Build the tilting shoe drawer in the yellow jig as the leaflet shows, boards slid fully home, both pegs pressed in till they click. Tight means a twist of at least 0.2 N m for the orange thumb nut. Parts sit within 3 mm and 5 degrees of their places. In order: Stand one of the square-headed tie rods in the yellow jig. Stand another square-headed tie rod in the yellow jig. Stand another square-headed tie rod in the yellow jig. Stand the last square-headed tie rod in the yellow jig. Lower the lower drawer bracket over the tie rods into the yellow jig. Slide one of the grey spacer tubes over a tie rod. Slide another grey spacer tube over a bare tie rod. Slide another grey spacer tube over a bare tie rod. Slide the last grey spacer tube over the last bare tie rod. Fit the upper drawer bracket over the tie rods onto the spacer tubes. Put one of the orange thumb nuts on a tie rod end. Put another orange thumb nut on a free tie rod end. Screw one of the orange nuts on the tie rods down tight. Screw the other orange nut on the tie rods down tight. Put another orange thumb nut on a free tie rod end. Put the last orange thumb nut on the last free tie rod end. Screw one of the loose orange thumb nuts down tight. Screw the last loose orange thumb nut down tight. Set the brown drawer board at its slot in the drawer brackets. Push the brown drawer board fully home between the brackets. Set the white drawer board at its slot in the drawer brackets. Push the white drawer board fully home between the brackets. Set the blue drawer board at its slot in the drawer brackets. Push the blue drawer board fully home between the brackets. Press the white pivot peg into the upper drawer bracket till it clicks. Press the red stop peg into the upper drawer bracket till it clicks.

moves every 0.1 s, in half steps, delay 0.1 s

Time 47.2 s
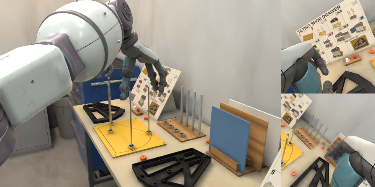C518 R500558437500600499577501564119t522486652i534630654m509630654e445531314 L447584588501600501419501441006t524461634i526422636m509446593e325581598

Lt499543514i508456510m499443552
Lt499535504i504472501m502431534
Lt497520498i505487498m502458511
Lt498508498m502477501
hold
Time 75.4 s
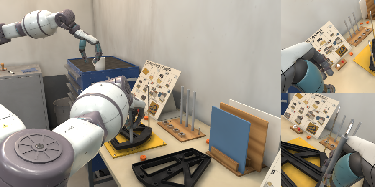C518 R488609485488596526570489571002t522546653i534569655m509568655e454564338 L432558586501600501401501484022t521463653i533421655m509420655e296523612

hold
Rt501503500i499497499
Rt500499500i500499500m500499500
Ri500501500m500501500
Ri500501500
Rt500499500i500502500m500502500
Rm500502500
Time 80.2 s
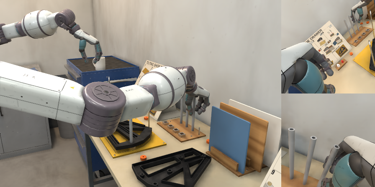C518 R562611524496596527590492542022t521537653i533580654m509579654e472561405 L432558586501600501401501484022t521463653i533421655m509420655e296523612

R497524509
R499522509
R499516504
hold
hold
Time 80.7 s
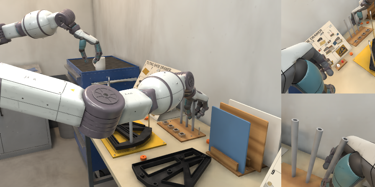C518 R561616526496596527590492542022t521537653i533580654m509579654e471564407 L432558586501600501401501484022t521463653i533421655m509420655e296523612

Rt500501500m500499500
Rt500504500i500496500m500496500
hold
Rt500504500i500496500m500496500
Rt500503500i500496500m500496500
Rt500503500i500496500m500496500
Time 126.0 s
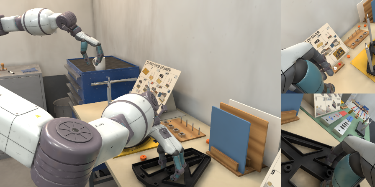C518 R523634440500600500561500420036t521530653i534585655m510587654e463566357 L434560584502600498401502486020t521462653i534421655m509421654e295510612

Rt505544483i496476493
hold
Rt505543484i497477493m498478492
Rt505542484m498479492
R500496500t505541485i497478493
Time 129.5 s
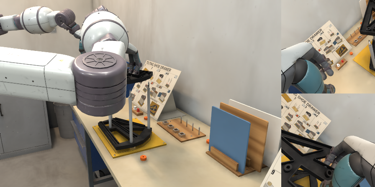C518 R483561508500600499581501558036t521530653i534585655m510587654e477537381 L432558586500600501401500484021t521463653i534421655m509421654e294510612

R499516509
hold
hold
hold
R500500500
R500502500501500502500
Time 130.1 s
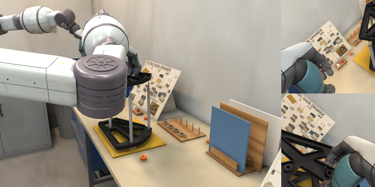C518 R482564510501600499580500560036t521530653i534585655m510587654e477539383 L432558586500600501401500484021t521463653i534421655m509421654e294510612

R502506499501502502500
R501510497
R499512498
R499512498
R500512500
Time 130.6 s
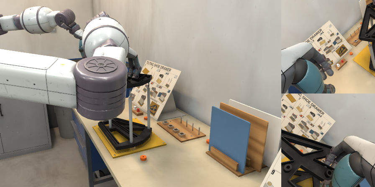C518 R482566510500600500580500559036t521530653i534585655m510587654e477540383 L432558586500600501401500484021t521463653i534421655m509421654e294510612

R500512500
R500510500
R500510500
R500510500
R498510501502500499500
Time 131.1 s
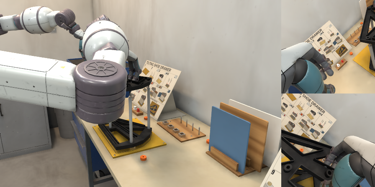C518 R482569510500600500580500559036t521530653i534585655m510587654e476542382 L432558586500600501401500484021t521463653i534421655m509421654e294510611

R497508497506500498500
R496510495508500498500
R498510492508500498500
R498512494506500498500
R499510496
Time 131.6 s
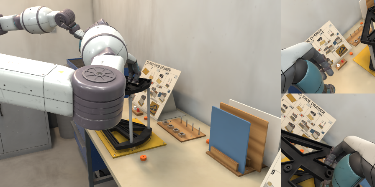C518 R482571509501600504580497559036t521530653i534585655m510587654e475544379 L432558586500600501401500484021t521463653i534421655m509421654e294510612

R500512500
R500510500
R500512500
R500510500
R500508500
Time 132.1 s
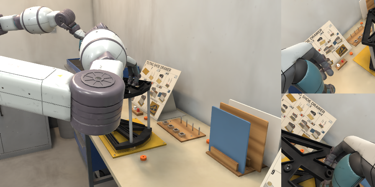C518 R482574509502600505580496559036t522530653i534585655m510587654e475546378 L432558586500600501401500484021t521463653i534421655m509421654e294510612

R500504500498500501500
R500502500496500499500e504490505
R501502504496500501500
R502502506496500501500
R502502506495500504500
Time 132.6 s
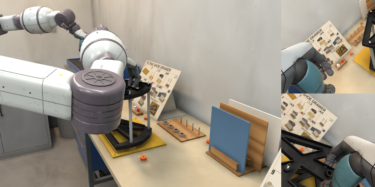C518 R482576509502600503580497559036t522530653i534585655m510587654e475546379 L432558586500600501401500484021t521463653i534421655m509421654e294510612

R501502504
R501500504499500503500
R501500502
hold
hold
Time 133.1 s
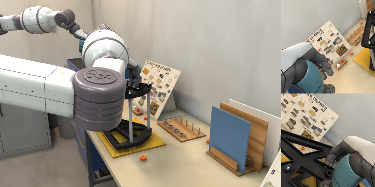C518 R482576510500600500580500560036t521530653i534585655m510587654e475545381 L432558586500600501401500484021t521463653i534421655m509421654e294510612

Rt503525493i498487497m499488496
Rt500504499i500498499m500498499
Rt500499500i500501500m500501500
hold
Ri500501500m500501500
Rt500500499i500501500
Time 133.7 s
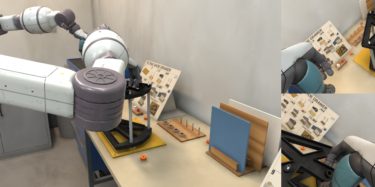C518 R482576510500600500580500560041t521527653i534587655m510589655e475546381 L432558586500600501401500484021t521463653i534421655m509421654e294510612

Rt500497500i500504500m500504500
Rt500493500i500507500m500508500
Rt500494500i499506500
Rt500498500i499503500m500502500
R500494500m499498500 L506504498500502500500t500503500i500497500m500497500
R500480500 L518512497500506500500t500506500i500494500m500494500
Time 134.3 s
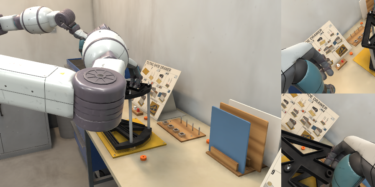C518 R482576510500600500580500560053t521521653i534594655m510596655e475546381 L432558586500600501401500484022t521463653i534421655m509421654e294510612

R500460500t500501500 L533524492500512500500
R503440501m500499500 L551534488500518500500
R518436498t500503500i500496500m500497500e507460508 L567544485500524500500
R551448496498502501500t500505500i500494500m500495500 L580554481500532500500
R586470492497502499500i500494500m500495500 L588562479499536498500
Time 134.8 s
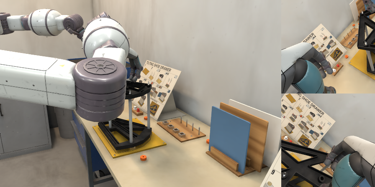C518 R484564510500600500580500560048t521523653i534592655m509592655e477540382 L443566584500600501400500498033t521469653i534415655m509415654e304509613

R606496490497502499500t500504500i500494500m500495500 L593566477499536498500e601498500
R612514490497502497500t500504500m500496500 L596566478499536498500e607502494
R613528492497504497500t500504500 L598564478499538498500e612510490
R608538496497504497500t500501500 L596564478499538498500
R602552497497504497500t501509498i500495498m500495498e499512511 L594566479499538498500
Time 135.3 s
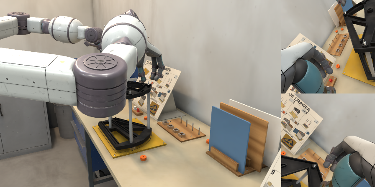C518 R511565508501600497582501558035t521530653i533584655m509585655e477538382 L466582578500600501405500530033t521469653i534415655m509415654e330508612

R600558498t500501500i500500499m500499500e500514513 L594566479499538498500
R598562499498504494500i500502500e499516517 L596566478501538497500
R598566499496504495500t499497501i500503501e500522525 L595568476501538497500
R597566501496504495500e499520532 L595564476499538498500
R596566499497504497500e500518534 L591566478500536500500
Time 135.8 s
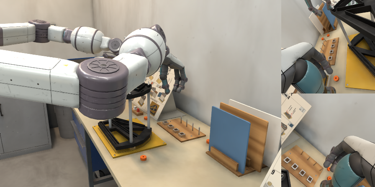C518 R535580508503600493583501555033t521531653i534585654m509584654e477541387 L490599573500600501420500560033t521469653i534415655m509415654e359519606

R594566500496504495500 L586568479502532499500
R596564499 L570572482501526497500
R594566500498504494500 L547572489501518497500
R596564499496504495500 L524566497501510497500e538540467
R593564502496504495500 L508550500
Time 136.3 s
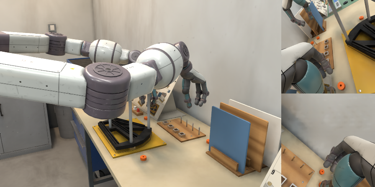C518 R557594508504600491585502553033t521531653i534585655m509584654e477546398 L507615569500600500435500576033t521469653i534415655m509415654e383536592

R590564501496502495500 L501532502
R584570501496502495500 L498518501
R571572501498502494500
R547570502498502494500
R523568499
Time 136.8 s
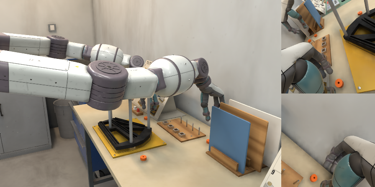C518 R580612508505599488586502551033t521531653i534585655m509584654e474548419 L508622569501600501436500577033t521469653i534415655m509415654e386540589

R509552501
R504536499
R501518502
hold
hold
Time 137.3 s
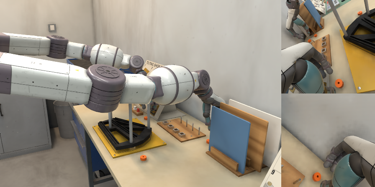C518 R582622508507599487586501550033t521531653i534585655m509584654e471552426 L508622569501600501436500577033t521469653i534415655m509415654e386540589

hold
R499516503 L496514495
R500532506 L493526490
R499544509 L490536488
R502538506 L491534492
R499536504 L494532494
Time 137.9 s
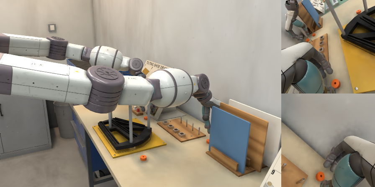C518 R582627509507599487586501551033t521531653i534585655m509584654e470554430 L507627567501600501436500577033t521469653i534415655m509415654e385542589

R500530500 L496530495e505510496
R500518500 L499526496
L499524498
L500516500
hold
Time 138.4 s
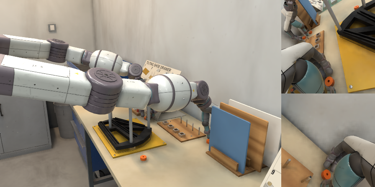C518 R582633510507599487586501550033t521531653i534585655m509584654e468556433 L506634566501600501436500577033t521469653i534415655m509415654e385545589

hold
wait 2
R500504500
R500506500
R498506501
R500506500
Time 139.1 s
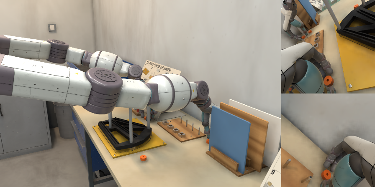C518 R582634510507599487586500551033t521531653i534585655m509584654e468557434 L506635566501600501436500577033t521469653i534415655m509415654e385546588

R500506500
R500506500
R500500500
hold
hold
hold
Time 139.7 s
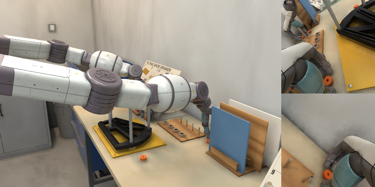C518 R582634510507599487586500551033t521531653i533584654m509584654e468557434 L506635566501600501436500577033t521469653i534415655m509415654e385546588

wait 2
Rt500504500i500497500m500497500 Lt500496500i500503500m500503500
Rt500506500i500494500m500495500 Lt500494500i500507500m500506500
Ri500491500m500495500 Li500505500m500509500
Rt500505500i500495500m500495500 Lt500496500i500506500m500505500
Rt500504500i500495500m500495500 Lt500496500i500505500m500505500
Rt500501500 Lt500500499i500501500m500501500
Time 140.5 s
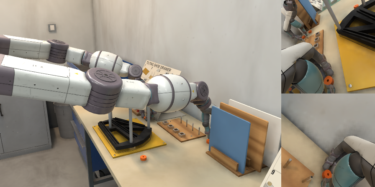C518 R582634510507599487586500551021t521537653i534577655m509579655e468557434 L506635566501600501436500577021t521463653i534421655m509423655e385546588

Rt500503499i500498499m500499499 Lt500496499i500501499m500502499
Rt501508498i499497499m500498499 Lt501492498i499502499m500503498
Rt501511497i499496499m500497498 Lt501490498i499504499m500504498
Rt501507498i500498499m500498499
Ri500496499m500496499 Lt500491498i499505499m500506499
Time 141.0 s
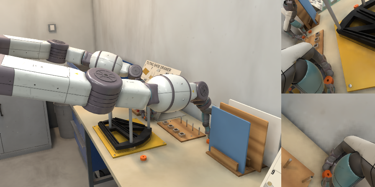C518 R582634510507599487586500551017t521538653i533575655m509577655e468557434 L506635566501600501436500577018t522462653i533423655m509423654e385546588

hold
Lm499506498
hold
hold
R499484498 L500484500
